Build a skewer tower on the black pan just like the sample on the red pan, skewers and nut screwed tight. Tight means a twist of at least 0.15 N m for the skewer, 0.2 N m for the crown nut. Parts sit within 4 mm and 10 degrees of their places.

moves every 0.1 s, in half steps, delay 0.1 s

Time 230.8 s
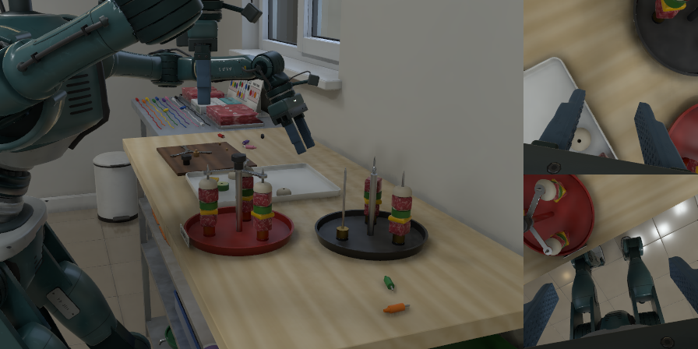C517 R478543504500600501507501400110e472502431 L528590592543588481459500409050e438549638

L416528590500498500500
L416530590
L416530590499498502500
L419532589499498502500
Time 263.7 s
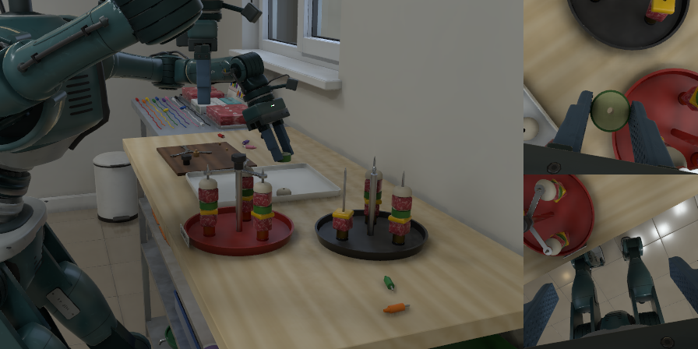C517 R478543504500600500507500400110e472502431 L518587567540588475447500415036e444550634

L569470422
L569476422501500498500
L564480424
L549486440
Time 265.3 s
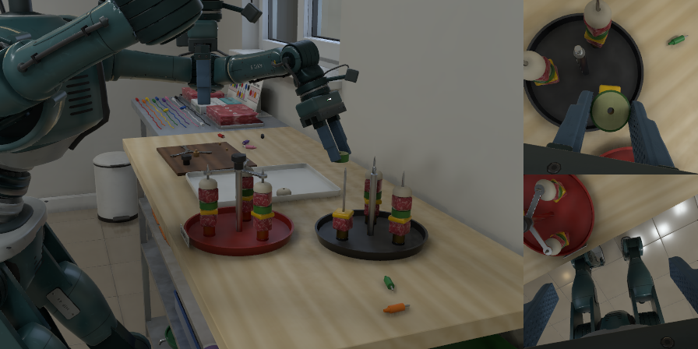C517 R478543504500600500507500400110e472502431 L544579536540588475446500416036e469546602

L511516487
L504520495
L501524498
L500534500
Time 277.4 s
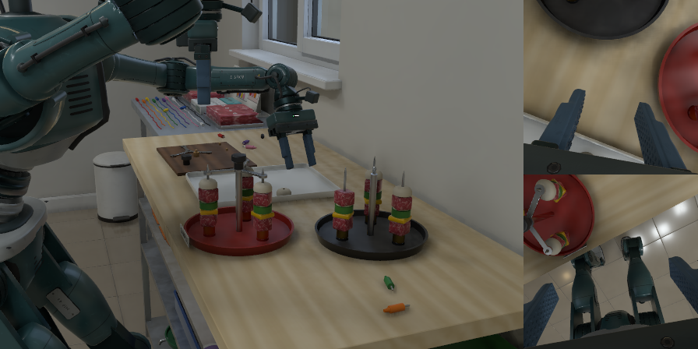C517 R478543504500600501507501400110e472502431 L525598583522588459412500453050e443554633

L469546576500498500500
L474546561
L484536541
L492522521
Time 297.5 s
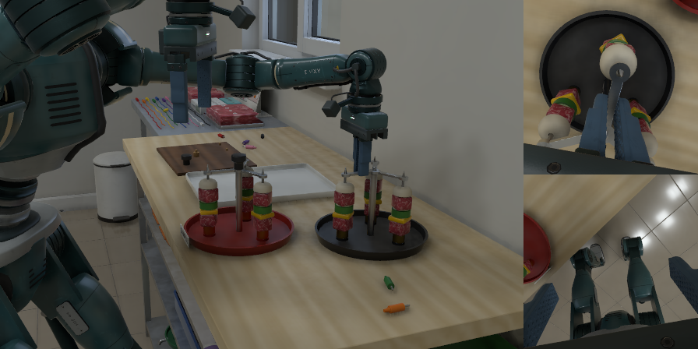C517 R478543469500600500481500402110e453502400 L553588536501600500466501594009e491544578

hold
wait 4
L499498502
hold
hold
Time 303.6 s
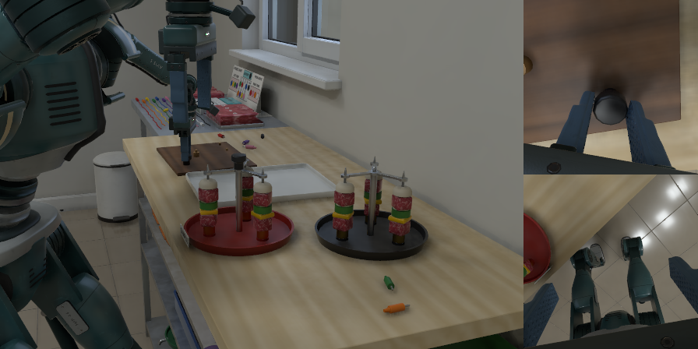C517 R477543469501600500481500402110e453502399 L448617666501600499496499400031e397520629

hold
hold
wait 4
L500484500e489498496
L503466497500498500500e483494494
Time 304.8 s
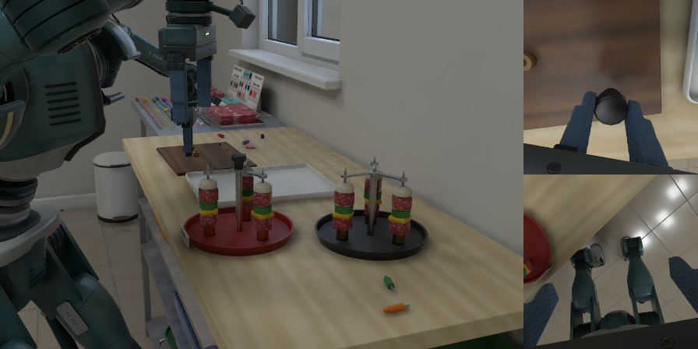C517 R477543469501600500481500402110e453502400 L452607661501600500506500400029e395516628

L585476408500452500500e538492508
L588476405500452500500e541504511
L586476405500452500500e546514514
L586476405500450500500
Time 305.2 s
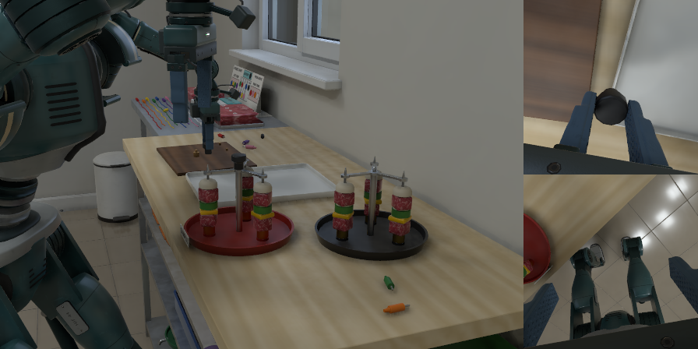C517 R477543469500600500481500402110e453502400 L468602644501600500535500406029e401515629

L587476407500450500500
L587476407500450500500
L588476405500450500500
L588474405500452500500
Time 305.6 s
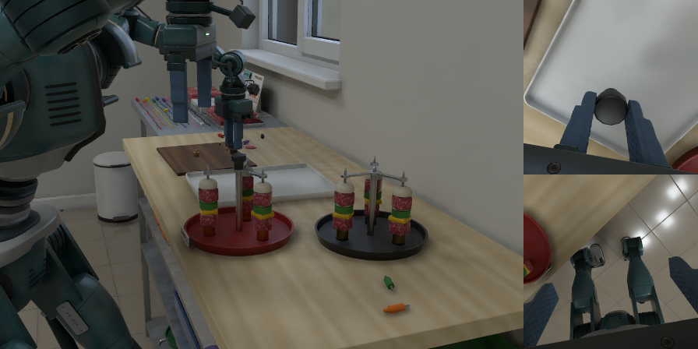C517 R477543469501600500481500402110e453502400 L487597623501600500566500425029e415520632

L588474405500452500500
L588476405501450498500
L586476405501450498500
L585476406500450500500
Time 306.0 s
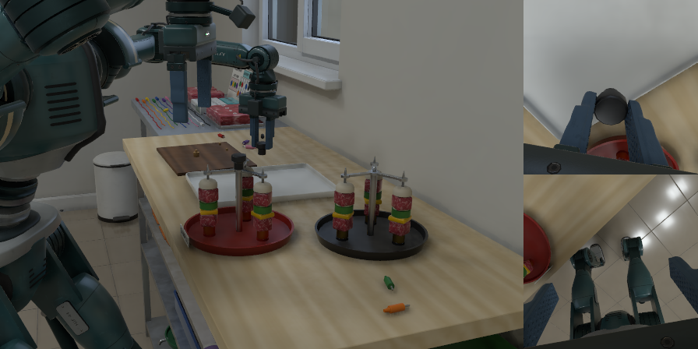C517 R477543469501600500481500402110e453502400 L505591603500600500588500453029e436534632

L588474405500452500500e616550444
L588474405501452498500
L588474405501452498500
L586476405501450498500
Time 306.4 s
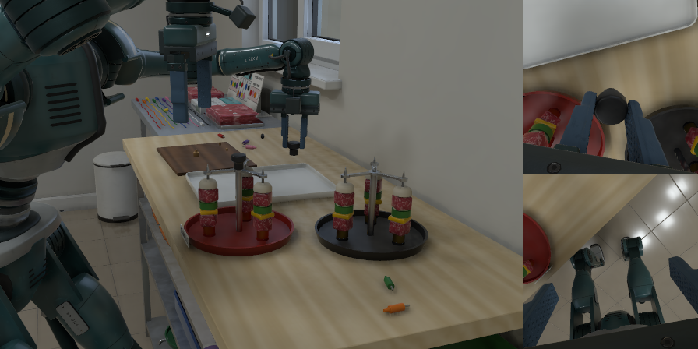C517 R477543469501600500481500402110e453502400 L524586582500600500599500487029e461545620

L587476403501450498500e594498406
L587478403501452498500e585478402
L588478405501452498500e575472394
L587478407501452498500
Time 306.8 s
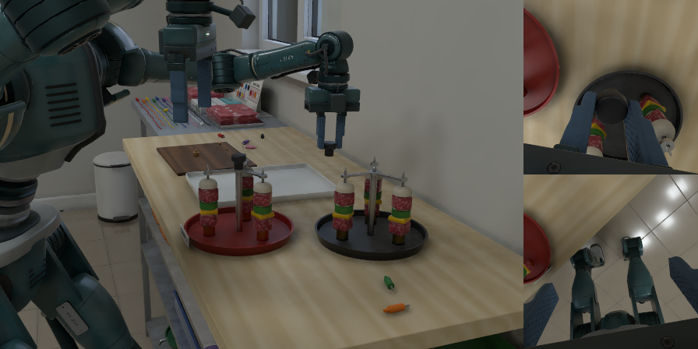C517 R477543469501600500481500402110e453502400 L542580562499600500597501524029e481545600

L583482412499456497500
L576484420499460497500
L557490441501470498500
L539496461501480496500
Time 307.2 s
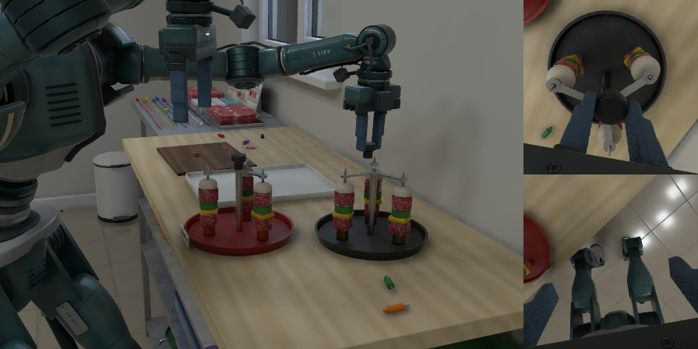C517 R477543469501600500481500402110e453502400 L560576543499600500584501554029e493538573

L519500484
L508500497499496497500
hold
hold
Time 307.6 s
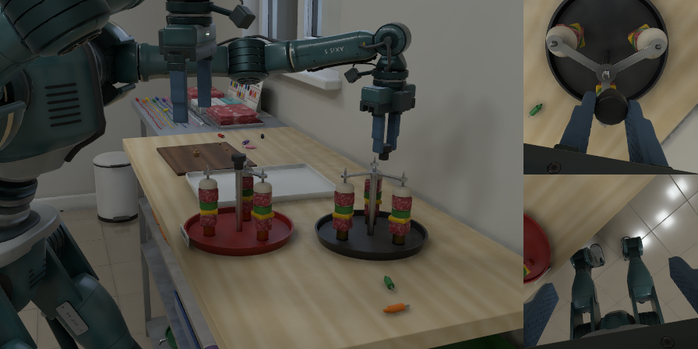C517 R477543469501600500481500402110e453502400 L565575537500600500578500562029e495534563

hold
hold
L495502502500498500500
L490504505500492500500
L483506506499488502500
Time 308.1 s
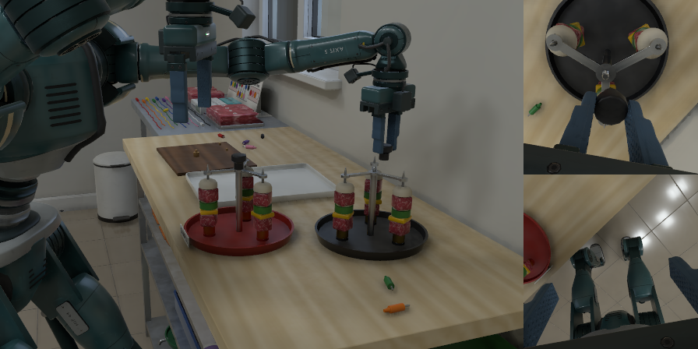C517 R477543469500600500481500402110e453503400 L564576537500600500578500563029e495535563

L478506507497486501500
L483512506498490499500
L492514503500494500500
L498510499
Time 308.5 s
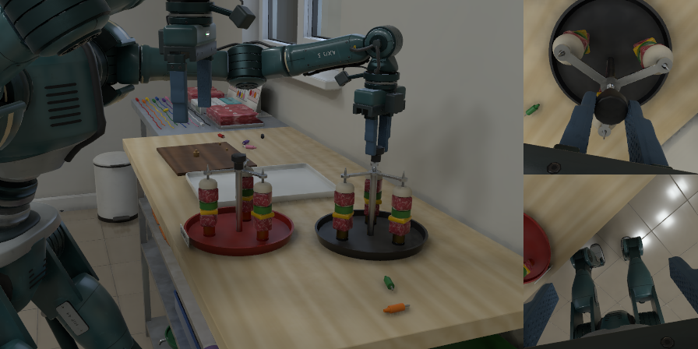C517 R477543469500600500481500402110e453503400 L561577539501600499572500569029e494539571

hold
hold
hold
L500504500
L502508501
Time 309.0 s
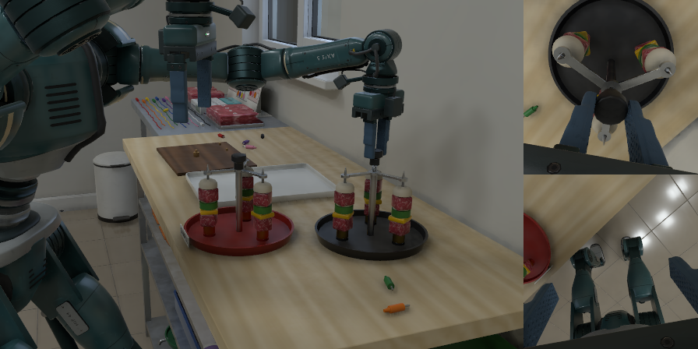C517 R477543469500600500481500402110e453503400 L560578539500600499572500570029e494539571

L502516501
L500520500498500499500
hold
L500504500
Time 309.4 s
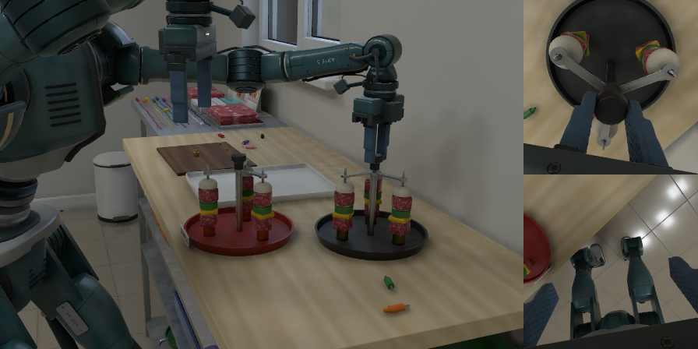C517 R477543469500600500481500402110e453503400 L561581539500600499572500570029e494541571

L500504500500500500500
hold
L500504500500508500500
L500504500500546500500
L500504500500586500500
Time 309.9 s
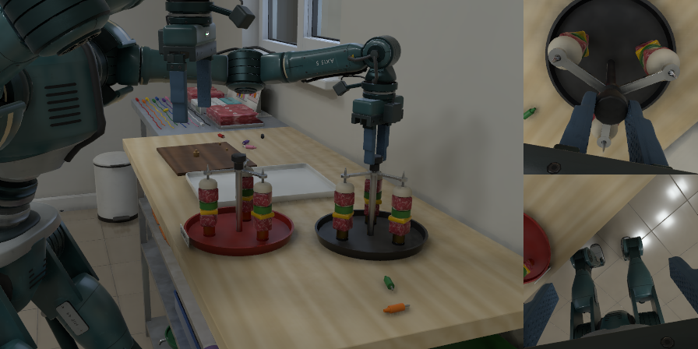C517 R477543469501600500481500402110e453503400 L561582539501600499573500568029e494541571

L500504500500608500500
L500504500500612500500
L500504500501612498500
L500504500501612498500
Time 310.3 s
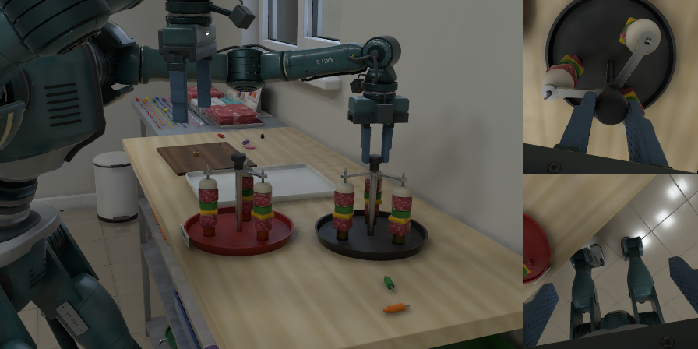C517 R477543469501600500481500402110e453503400 L561582539501600499600500504029e494540572

L500504500501612498500
L500504500501614498500
L500504500501614498500
L500504500500612500500
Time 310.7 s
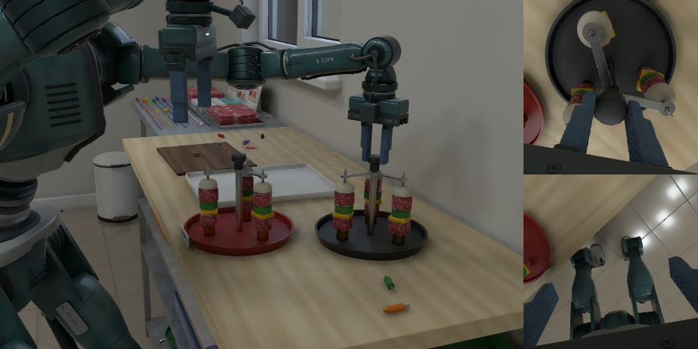C517 R477543469501600500481500402110e453503400 L561582539501600499571499430029e494539572

L500504500500612500500
L500504500500612500500
L500504500500612500500
L500504500500612500500
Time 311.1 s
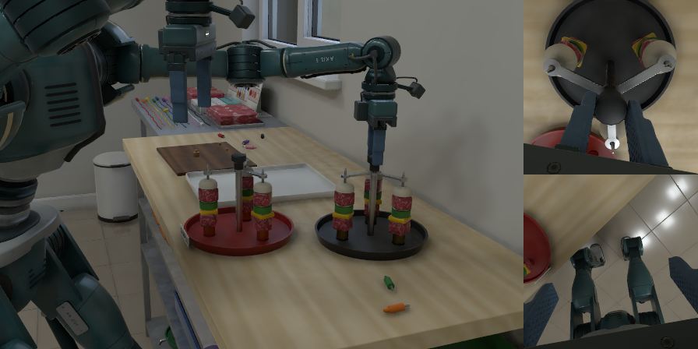C517 R477543469501600500481500402110e453503400 L561582539501600499497499400029e494538572

L500504500500614500500
L500504500500614500500
L500504500500612500500
L500504500500612500500
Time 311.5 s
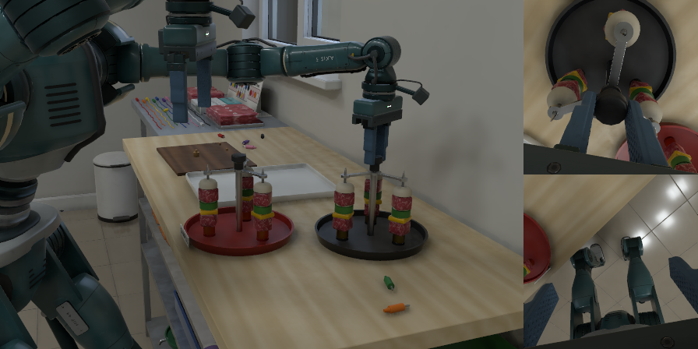C517 R477543469501600500481500402110e453503400 L561582539501600499425500434029e494537573

L500504500500612500500
L500504500500612500500
L500504500501612498500
L500504500501614498500
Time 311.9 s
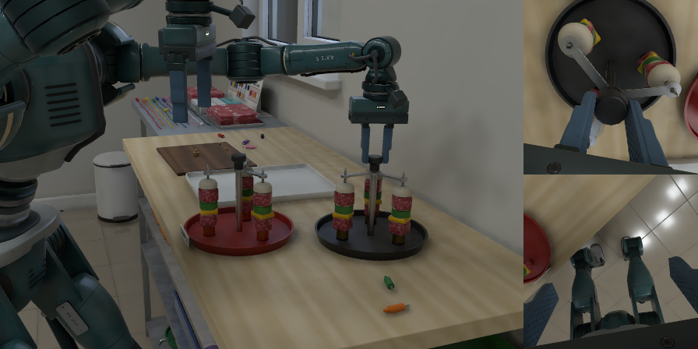C517 R477543469501600500481500402110e453503400 L561582539500600499402501520029e494536573

L500504500500614500500
L500504500500612500500
L500504500500612500500
L500504500500612500500
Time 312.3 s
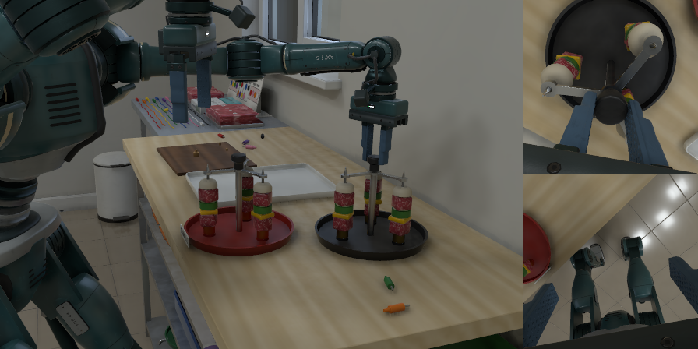C517 R477543469501600500481500402110e453503400 L561582539501600499439501580029e494536573

L500504500500612500500
L500504500500606500500
L500504500500568500500
L500504500500526500500
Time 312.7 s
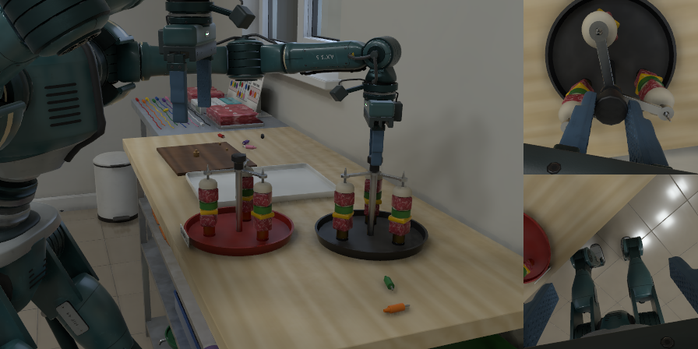C517 R477543469501600500481500402110e453503400 L561582539501600499515501599029e494535573

hold
hold
L500504500500500500511
hold
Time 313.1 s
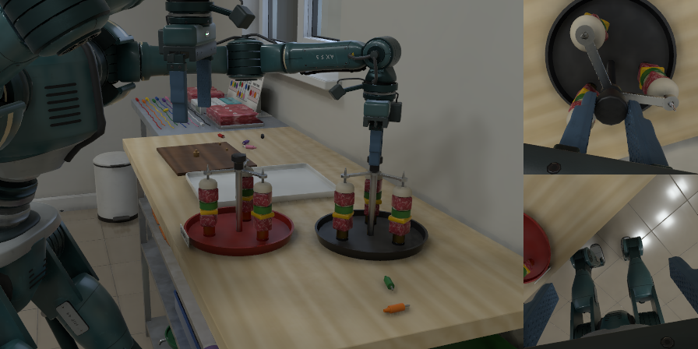C517 R477543469501600500481500402110e453503400 L561582539501600499526501597029e494535573

hold
hold
L500500500500494500500
L500500500500456500500
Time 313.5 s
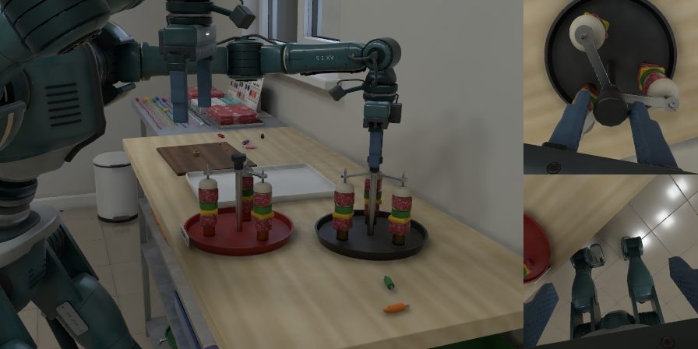C517 R477543469500600500481500402110e453503400 L561582539501600499526501597040e494535573

L500500500500412500500
L501500498500392500500
L501500498500390500500
L500500500498390499500
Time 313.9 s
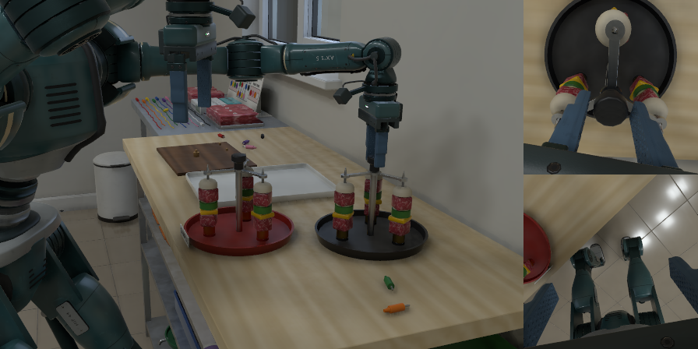C517 R477543469501600500481500402110e453502400 L561582539501600499474501596040e494535573

L499500502498390499500
L499500502500388500500
L500500500500388500500
L501500498500388500500
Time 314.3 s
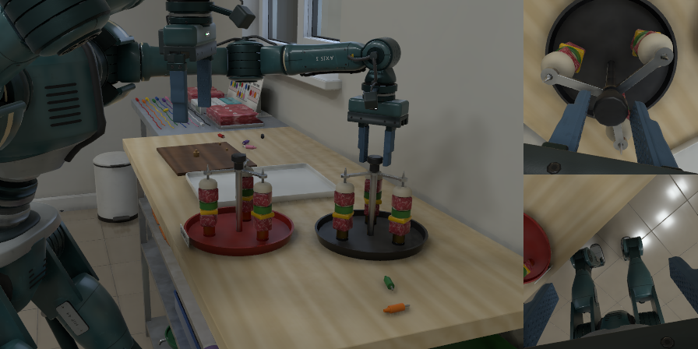C517 R477543469501600500481500402110e453502400 L561582539501600499412501547040e493536573

L500500500500390500500
L500500500500390500500e499510497
L500500500500390500500
L500502500498390499500
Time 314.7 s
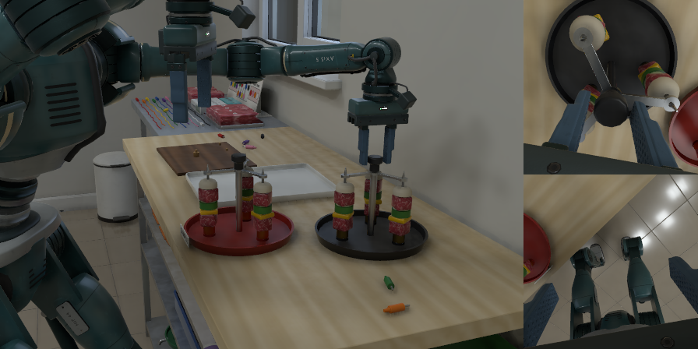C517 R477543469500600500481500402110e453502400 L561582539501600499406501467040e494537573

L500500500498388499500
L500500500500388500500
L500500500499390502500
L500500500500390500500
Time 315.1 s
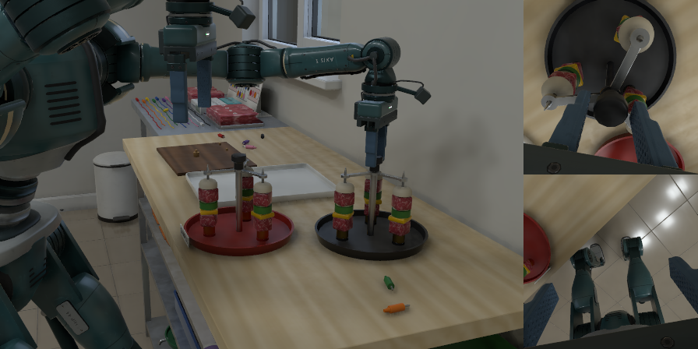C517 R477543469500600500481500402110e453502399 L561582539501600499460499408040e494538573

L500500500500388500500
L500500500500388500500
L500500500499390502500
L500500500500390500500
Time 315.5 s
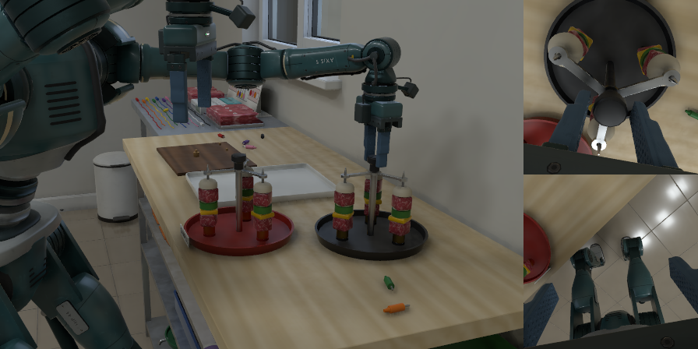C517 R477543469500600500481500402110e453502399 L561582539501600499540499409040e494539572

L500500500500390500500
L500500500500388500500
L500500500500388500500
L500500500500390500500
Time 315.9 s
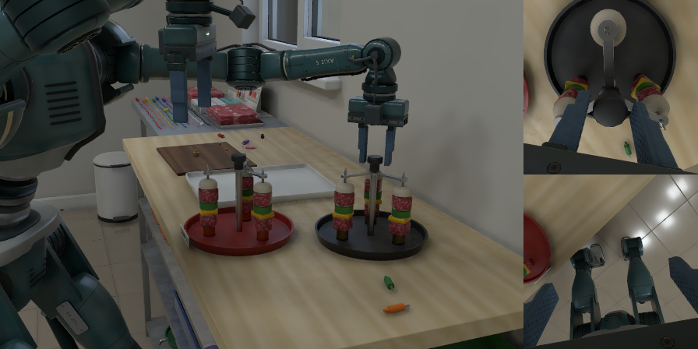C517 R477543469501600500481500402110e453502399 L561582539501600499595499467040e494539572

L500500500500390500500
L500500500497388501500
L500500500498396499500
L500500500500436500500
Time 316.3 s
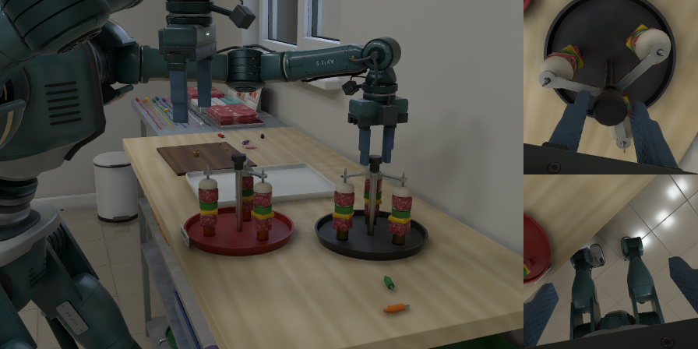C517 R477543469500600500481500402110e453502399 L561582539501600499588500547040e494540572

L498500499500476500500
hold
L500500500500500500460
hold
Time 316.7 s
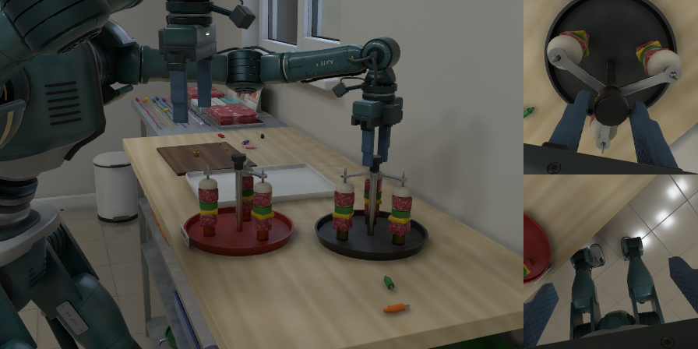C517 R477543469500600500481500402110e453502399 L561582539501600499571500571040e493541572

hold
hold
L500500500500508500500
L500500500500546500500
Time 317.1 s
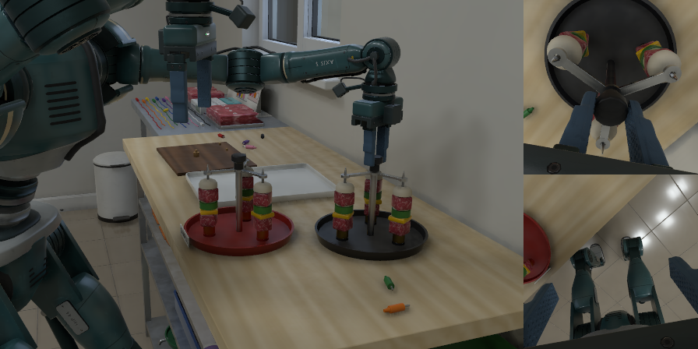C517 R477543469500600500481500402110e453502399 L561582539501600499571500571030e493541572

L500500500500588500500
L500500500500608500500
L500500500502612501500
L500500500502612501500
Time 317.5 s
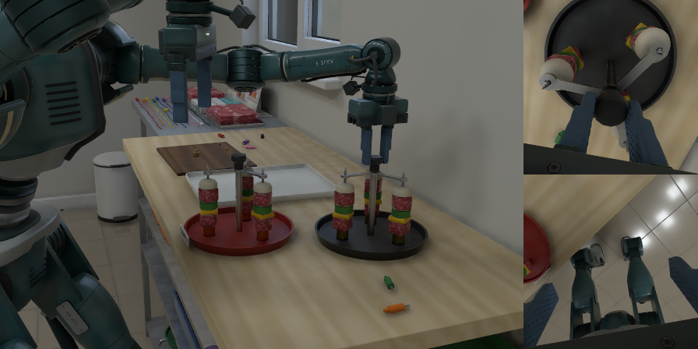C517 R477543469500600500481500402110e453502399 L561582539501600499597500524029e493540572

L500500500500610500500
L500500500500610500500
L500500500500612500500
L500500500500612500500
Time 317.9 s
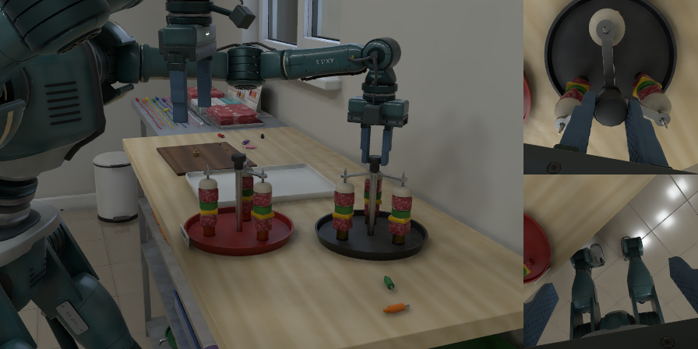C517 R477543469500600500481500402110e453502399 L561582539501600499584499446029e494539572

L502500501501612498500
L502500501501612498500
L502502501501612498500
L502502501500612500500
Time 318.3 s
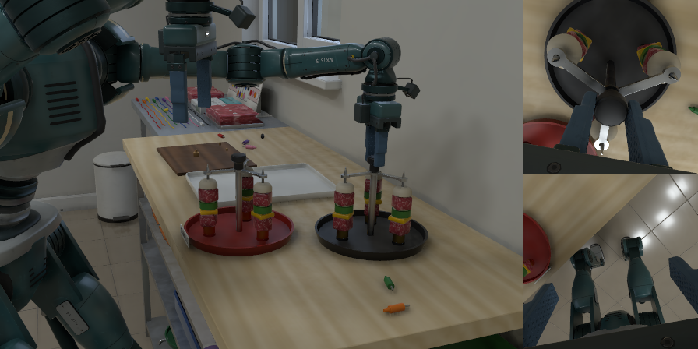C517 R477543469501600500481500402110e453502399 L561582539501600499517499401029e494538573

L503502499500612500500
L501502498501612498500
L501502498501610498500
L501502498500612500500
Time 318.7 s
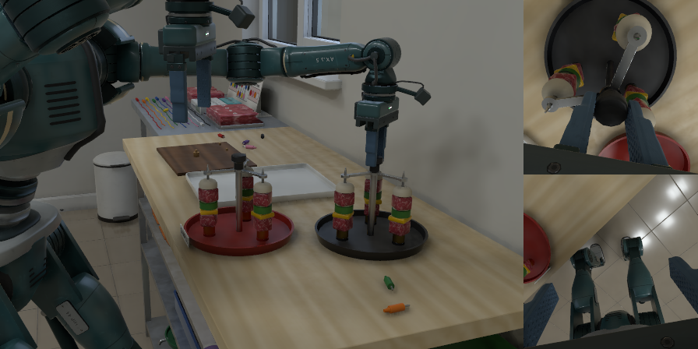C517 R477543469501600500481500402110e453502399 L561582539501600499431500428029e494537573

L501502498501612498500
L501502498501612498500
L501502498501612498500
L501502498501612498500
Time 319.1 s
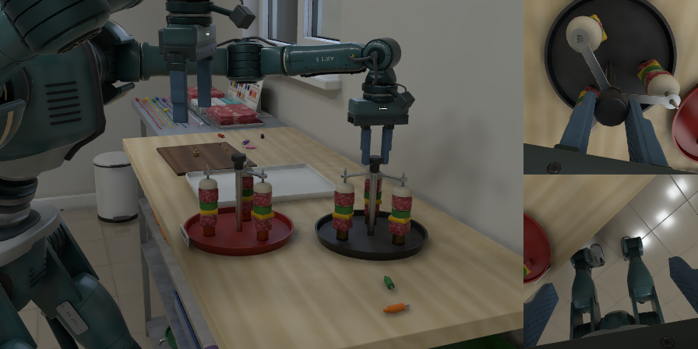C517 R477543469500600500481500402110e453502399 L561582539500600499400500491029e494536573

L501502498501612498500
L501502498500612500500
L501502498498612499500
L500502500498612499500
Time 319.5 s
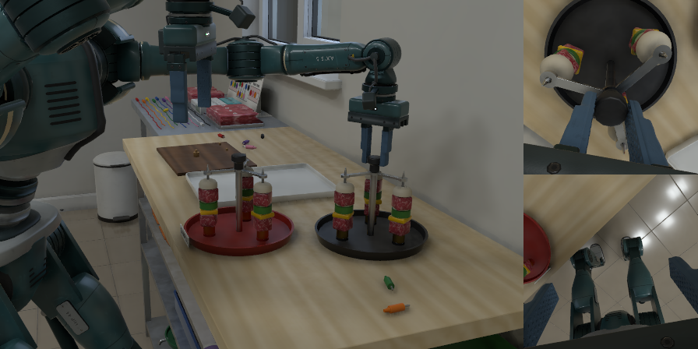C517 R477543469501600500481500402110e453502399 L561582539500600500426501567029e494536573

L500502500500612500500
L500502500500612500500
L500502500500604500500
L500502500500566500500
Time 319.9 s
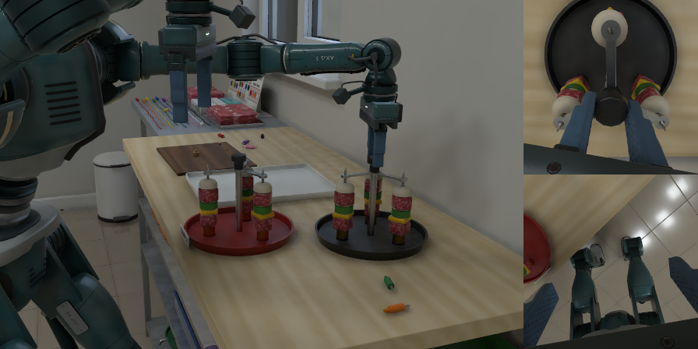C517 R477543469501600500481500402110e453502399 L561583539501600499500501600029e494535573

hold
hold
L500502500500500500500
L500502500500500500511
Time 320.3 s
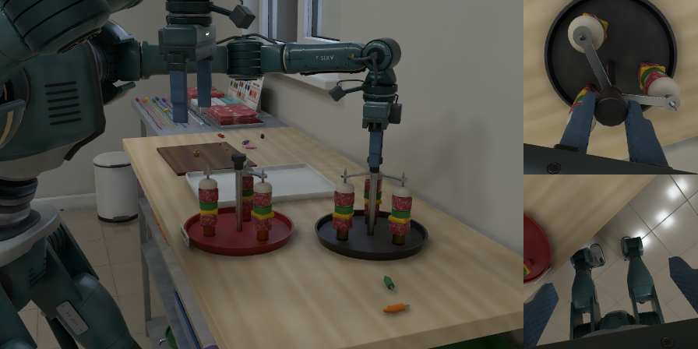C517 R477543469501600500481500402110e453502399 L561583539501600499529500596029e494535573

hold
hold
hold
L500498500500492500500
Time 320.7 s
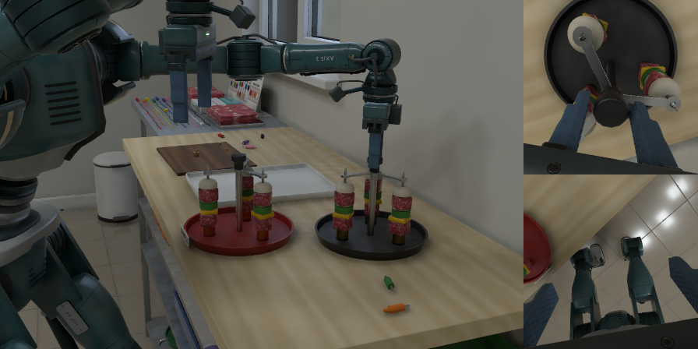C517 R477543469500600500481500402110e453502399 L561583539501600499529500596040e493535573

L500498500500454500500
L500500500500414500500
Re499500502 L500500500498394499500e501510498
L500500500498390499500
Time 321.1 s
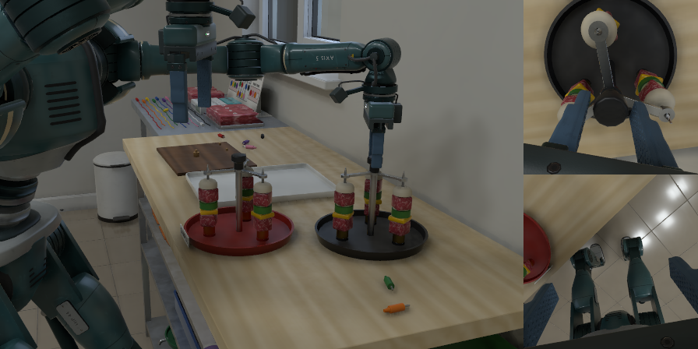C517 R477543469500600500481500402110e453502399 L561583539501600499496501600040e494535573

L500500500500388500500
L500500500500388500500
L500500500500390500500
L500500500500390500500
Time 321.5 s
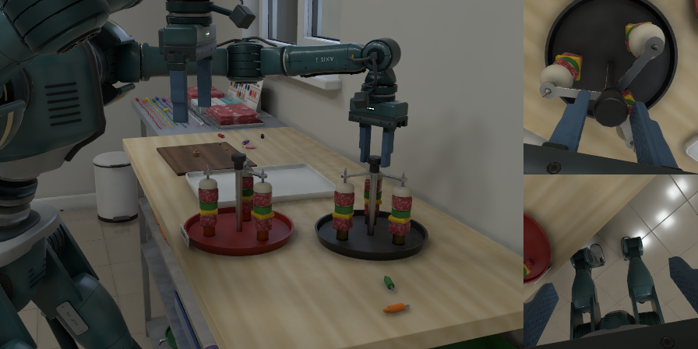C517 R477543469501600500481500402110e452502400 L561583539501600499424501565040e494537573

L500500500500388500500
L500500500498388499500
L500500500498390499500
L500500500499390502500
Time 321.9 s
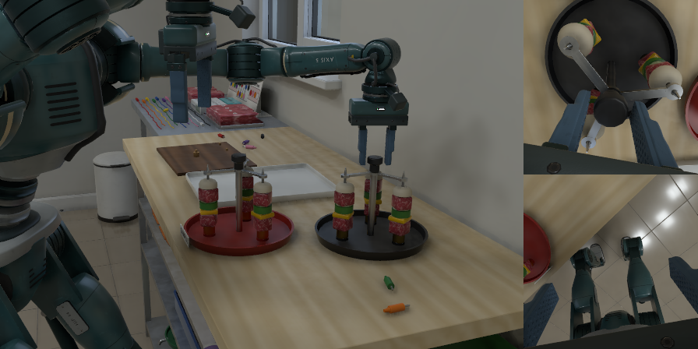C517 R477543469501600500481500402110e452502400 L561583539501600499401501489040e493537573

L500500500499388502500
L500500500500388500500
L500500500500390500500
L500500500500390500500
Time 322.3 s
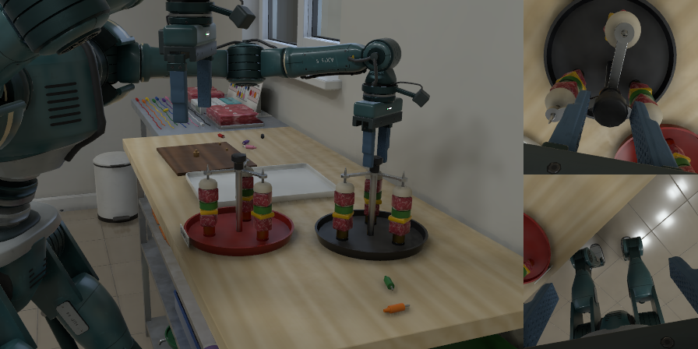C517 R477543469500600500481500402110e452502399 L561583539500600499441499420040e494538573

L500500500500390500500
L500500500500388500500
L500500500500388500500
L500500500500390500500
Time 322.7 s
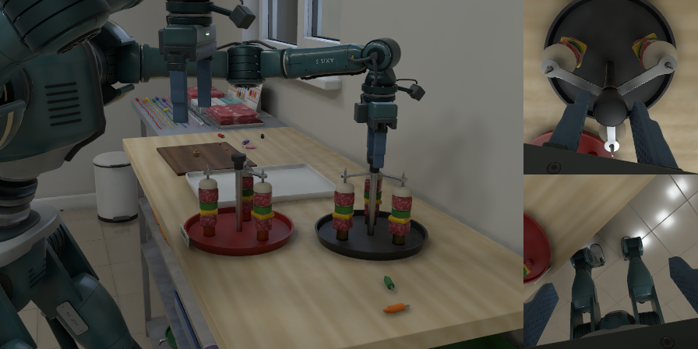C517 R477543469500600500481500402110e452502399 L561583539501600499529499404040e494538573

L500500500500390500500
L500500500500390500500
L500500500500388500500
L500500500499388502500
